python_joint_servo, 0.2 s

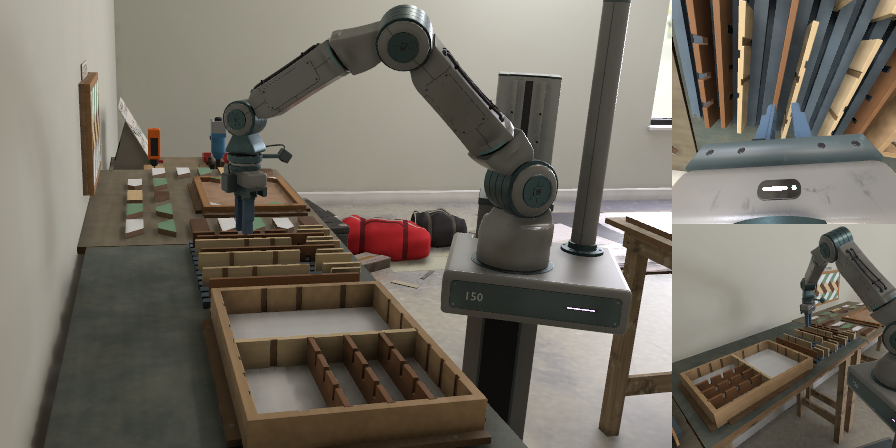R joints 58 39 -32 92 24 56 -53, 159 -543 93, 0 0 -100, 71 70 0, 21. Torso joints 487. Base. Camera 1538 -55 502, -94 -20 -26, -22 97 5
arm.servo_j([1.004, 0.689, -0.565, 1.604, 0.422, 0.977, -0.918])
arm.gripper.move(0.021)
torso.move(0.487)
base.move(0.000, 0.000, 0.000)

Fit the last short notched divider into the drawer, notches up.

arm.servo_j([1.103, 0.747, -0.587, 1.511, 0.449, 1.021, -0.884])
